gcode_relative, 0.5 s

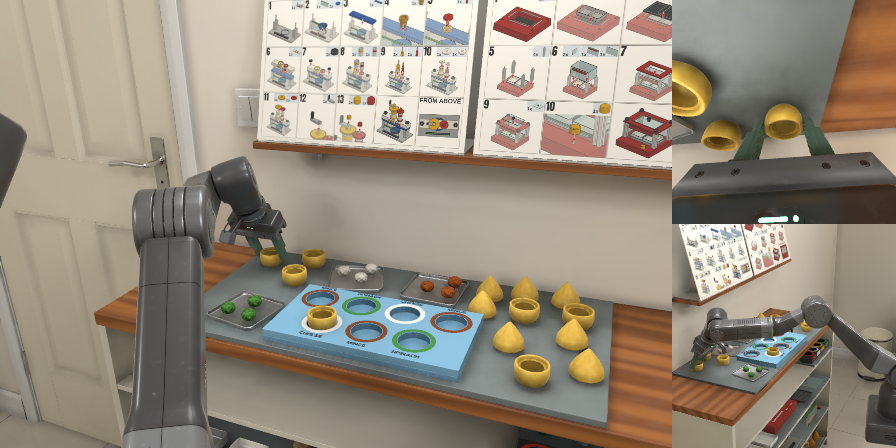R 851 151 864, 46 -9 -89, 20 98 0, 50. Base. Camera -307 -278 1385, 91 22 -35, 22 -98 -4

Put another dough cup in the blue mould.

G91 G1 X0.6 Y-0.4 Z0.3 A0.0 B0.0 C0.0 S46.6
